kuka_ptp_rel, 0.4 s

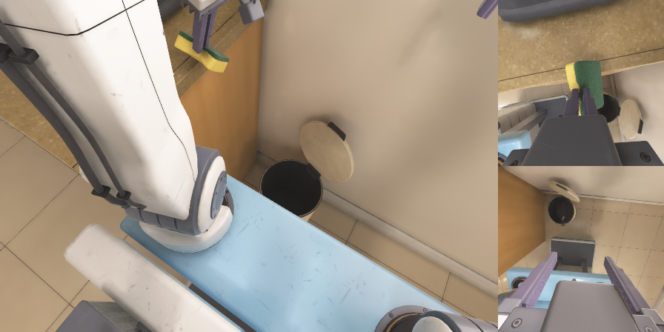R joints -21 0 85 0 95 21, 578 -68 1170, 0 0 -100, 0 -100 0, 80. L joints 19 -5 130 -23 50 79, 536 352 986, 2 33 -94, 99 -10 -2, 7. Torso joints 622. Camera 213 34 1343, 38 25 -89, 54 -84 0

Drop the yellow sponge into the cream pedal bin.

L: PTP_REL {A1 -11.07, A2 10.99, A3 0.08, A4 0.30, A5 -9.18, A6 -1.58}
L: GRIP(5.5)
